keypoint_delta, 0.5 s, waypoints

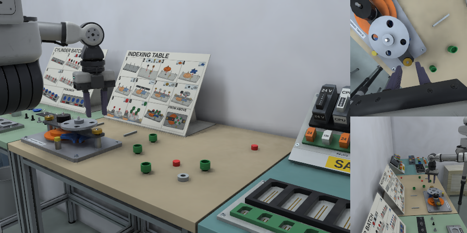R -236 247 986, 0 100 0, 88 0 47, 36. Base. Camera 368, 0 26 97, 100 2 0

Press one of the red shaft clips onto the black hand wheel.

R700527469502500500502499501 B500500500
